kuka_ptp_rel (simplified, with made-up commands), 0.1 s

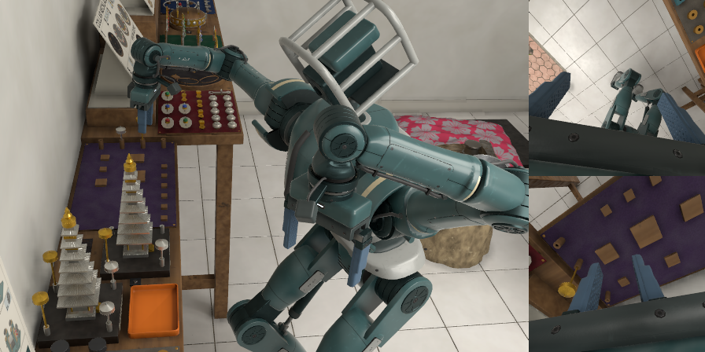R joints 109 90 -89 111 -86 107 -123, 349 -461 137, 5 -5 -100, 58 81 -1, 38. L joints 3 127 27 97 -49 109 -136, 323 382 337, 2 3 -100, 37 -93 -2, 110. Torso joints 267. Base. Camera 729 939 923, -40 -74 -55, -90 44 6

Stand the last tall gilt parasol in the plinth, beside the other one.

R: PTP_REL {A1 -0.59, A2 0.71, A3 0.56, A4 -4.12, A5 -0.82, A6 0.88, A7 -5.42}
L: PTP_REL {A1 -0.05, A2 0.01, A3 0.00, A4 -0.03, A5 -0.01, A6 -0.02, A7 -0.02}
